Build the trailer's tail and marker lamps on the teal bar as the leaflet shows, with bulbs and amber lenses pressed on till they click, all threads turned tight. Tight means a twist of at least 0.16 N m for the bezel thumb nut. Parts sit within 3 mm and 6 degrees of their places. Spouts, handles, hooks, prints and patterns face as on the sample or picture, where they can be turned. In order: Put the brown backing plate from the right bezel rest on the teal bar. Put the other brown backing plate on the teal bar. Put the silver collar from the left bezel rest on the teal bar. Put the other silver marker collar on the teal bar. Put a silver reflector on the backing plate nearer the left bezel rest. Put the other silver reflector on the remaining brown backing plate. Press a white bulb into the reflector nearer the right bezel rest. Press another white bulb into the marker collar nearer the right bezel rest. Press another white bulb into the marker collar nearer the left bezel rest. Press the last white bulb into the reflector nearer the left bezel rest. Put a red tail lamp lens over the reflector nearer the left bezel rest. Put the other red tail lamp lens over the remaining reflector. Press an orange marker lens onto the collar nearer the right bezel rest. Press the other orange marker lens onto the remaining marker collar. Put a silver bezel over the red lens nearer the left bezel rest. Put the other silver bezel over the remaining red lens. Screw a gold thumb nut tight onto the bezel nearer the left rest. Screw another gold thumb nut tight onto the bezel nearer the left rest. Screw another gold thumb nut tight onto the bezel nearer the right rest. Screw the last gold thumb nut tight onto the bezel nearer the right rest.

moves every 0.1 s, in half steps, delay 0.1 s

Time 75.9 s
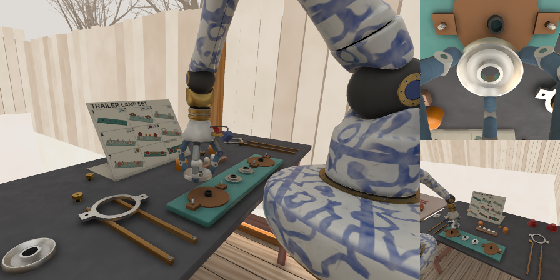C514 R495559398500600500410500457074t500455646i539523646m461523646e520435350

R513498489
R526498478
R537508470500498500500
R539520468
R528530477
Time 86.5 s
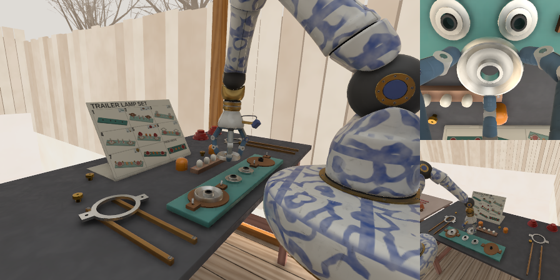C514 R525557439499600500410499456074t500455646i539522646m461522646e528439382

R603510601
R601512596
R592514589e535540574
R579516576
R549528549
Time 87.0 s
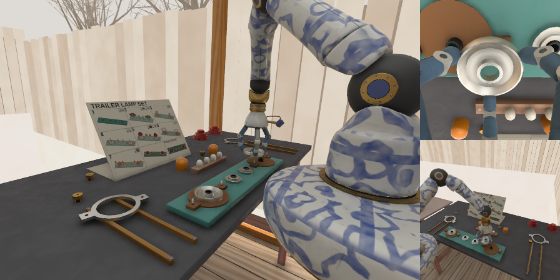C514 R551560464499600499410499456074t500455646i539522646m461522646e538449403

R524536522
R503526506
hold
hold
hold
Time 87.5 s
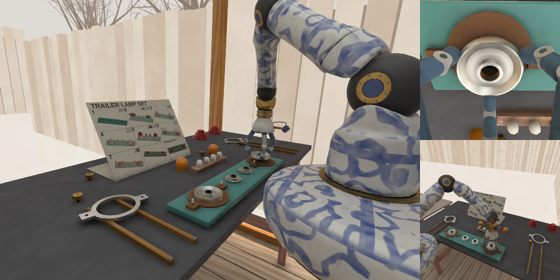C514 R555566469499600500410500456074t500455646i539522646m461522646e539453407

R502500498
R504502498
R504504498500500498500
R502508500
R502510500
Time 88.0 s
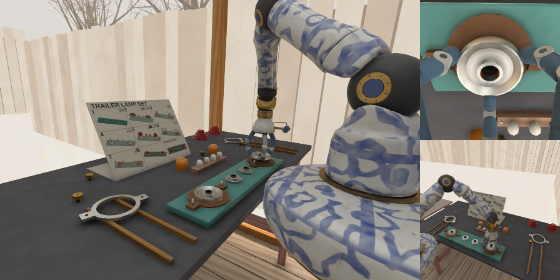C514 R556567469500600500410500456074t500455646i539522646m461522646e539453407

R502510500
R500508500
R498508500
R500510500
R500510500
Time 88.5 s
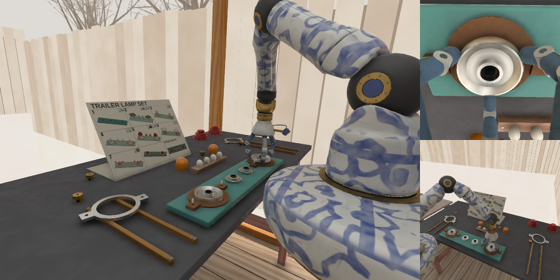C514 R556569469500600500410500456074t500455646i539522646m461522646e539455408

R500508500
hold
R500500500
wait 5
Rt500506499i493496499m508495499
Rt500502500i497499500m503498500
Rt500499500i501500500m499500500
Rt500499500i501501500m499501500
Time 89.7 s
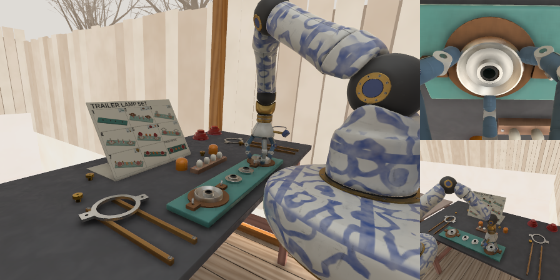C514 R556570469500600500410500456077t500453647i540523646m459523647e539455408

Rt500498500i502501500m499501500
Rt500498500i502501500m498501500
Rt500496500i504502500m496502500
Ri504503500m496503500
Ri504503500m496503500
Ri503502500m499501500
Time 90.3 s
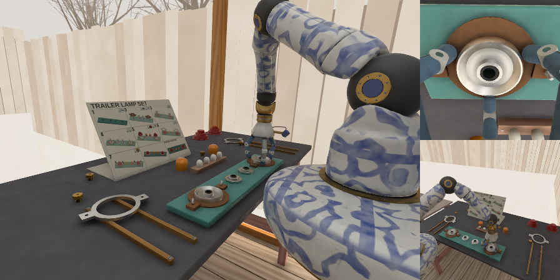C514 R556570469500600500410500456085t500449647i543525646m456525647e539455408

hold
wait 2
R500474500
R496450502t500503500i498499501m503499500
R475440506498496500500t500508500i492495501m507496500
R446446515498492500500t500512500i489494500m510494500
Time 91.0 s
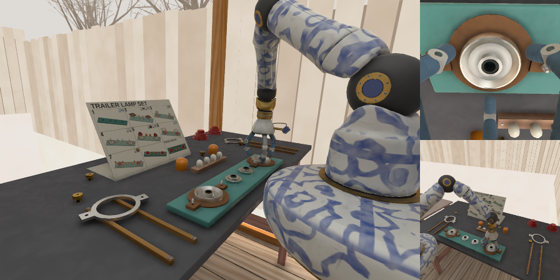C514 R555564469500600501410500456085t500450647i545526646m456525647e539451405

R409456527500488500500t500512500i490494500m510494500
R378470534500484502500t500512500i490494500m510494500e456526494
R366490539500484502500t500512500i490494500m510494500
R370508537500484500500t500510500i490494500m510494500
R399516530500488500500t500505500i496497500m504498500
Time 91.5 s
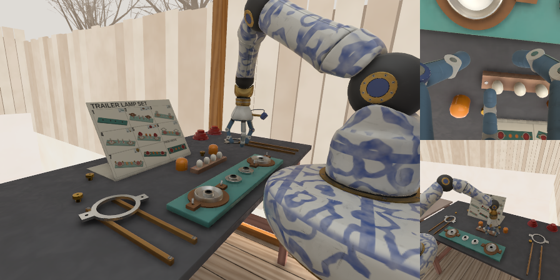C514 R528556477500600500417500445048t500470647i529517647m471516647e529459405

R430516519500492502500t500503500i496497500m505498500
R465510511t500503499i497498499m503498499
Rt500506498i493496497m507496497
R500500500t500501500i499500500m501499500
Rt500502499i496498499m503498499
